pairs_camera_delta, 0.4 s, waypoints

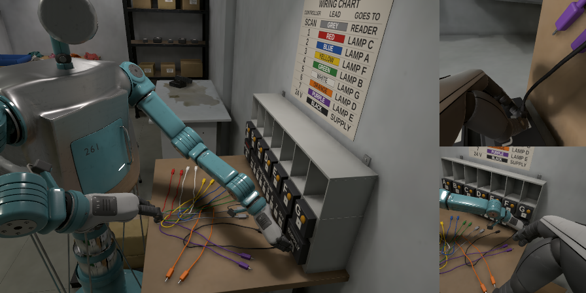R -191 151 561, -9 52 85, 97 -16 19, 96, tips 15 -12 123, 21 106 124, 4 106 125. L 204 295 820, 69 58 44, -18 -45 87, 2, tips 19 -35 124, 16 -59 125, 7 -45 62. Base. Camera 692, 3 -89 -46

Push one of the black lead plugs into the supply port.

R: position x=+0 y=+0 z=+0 thumb thumb_x=+0 thumb_y=+0 thumb_z=+0 | L: position x=-19 y=-22 z=-11 rotation rx=+0.1 ry=+0.4 rz=+0.0 grip=+6 thumb thumb_x=-1 thumb_y=+5 thumb_z=+0 index index_x=+0 index_y=-6 index_z=+0 middle middle_x=+0 middle_y=+0 middle_z=+2 | base forward=+0 left=+0 turn_left=+0.0
